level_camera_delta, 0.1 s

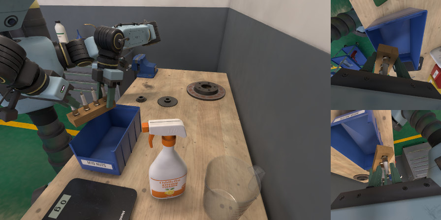R -283 266 412, 10 82 56, -98 -1 19, 24. L -215 310 497, -20 95 -24, 76 0 -65, 49. Camera 489, 0 57 82, 100 0 0

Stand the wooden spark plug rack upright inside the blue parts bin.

R497473487500500500500 L500499500500500500490
